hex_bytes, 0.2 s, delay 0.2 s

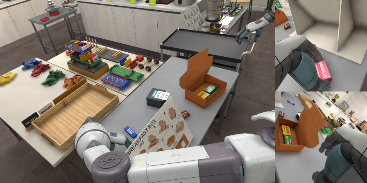R 672 653 1212, -19 97 13, -98 -19 -2, 62, tips 21 17 153, 30 99 154, 6 99 154. L -190 931 573, 8 96 -27, -96 0 -29, 60, tips 22 -18 153, 30 -98 155, 6 -98 155. Base. Camera 959, -7 64 77, 99 11 0

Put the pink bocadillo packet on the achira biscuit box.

8008008008008008007AA800800800800800800800800800800800800800800800A2A8007C67FA8008267FA8008197F5800800800
